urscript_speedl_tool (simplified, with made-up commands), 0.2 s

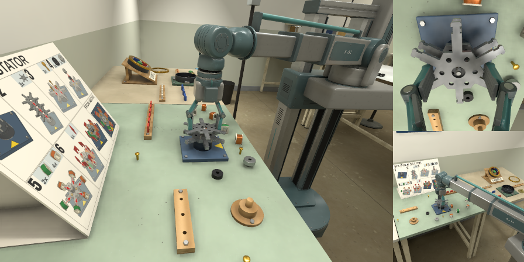R 43 275 552, 0 100 0, 99 0 14, 68. Camera 1204, 3 47 88, 100 -7 0

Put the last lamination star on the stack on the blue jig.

speedl(in_tool([0.000, 0.000, 0.023, 0.00, 0.00, 0.00]), a=5)
rq_move(98)
